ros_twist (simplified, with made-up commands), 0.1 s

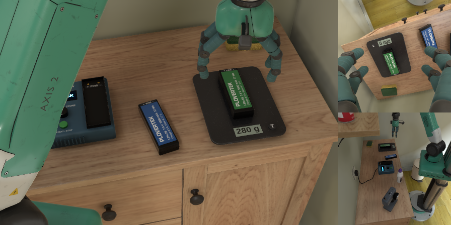R 461 -283 229, 0 0 -100, -8 100 0, 102, tips 18 -60 146, 18 59 147, -18 59 147, -18 -59 147. Camera -159 -265 805, 65 11 -75, 16 -99 -1

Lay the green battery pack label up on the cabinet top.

twist: {linear: {x: 0.126, y: -0.011, z: -0.190}, angular: {x: 0.01, y: 0.02, z: 0.31}}
gripper: {position: 0.086}
thumb: {thumb_x: 0.000, thumb_y: 0.019, thumb_z: -0.003}
index: {index_x: 0.000, index_y: -0.038, index_z: -0.003}
middle: {middle_x: 0.000, middle_y: -0.038, middle_z: -0.003}
ring: {ring_x: 0.000, ring_y: 0.038, ring_z: -0.003}
